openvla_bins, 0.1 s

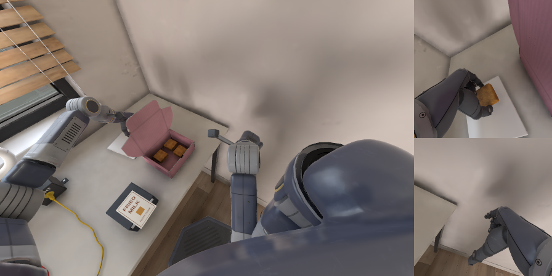R 130 39 556, -4 40 92, 59 -73 34, 72, tips 15 -12 123, 16 105 124, 6 44 75, -10 40 66, -22 39 60. L -354 -32 686, 3 70 72, -28 69 -66, 31, tips 15 -14 124, 15 -76 125, 6 -44 66, -10 -41 59, -22 -41 53. Base. Camera 606, 0 -60 -80

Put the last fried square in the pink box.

128 128 128 128 128 128 191 128 128 128 128 128 128 128 128 128 128 128 128 128 128 128 124 139 114 128 129 129 43 128 128 128 128 128 128 128 128 128 128 128 128 128 128 128 128 128 128
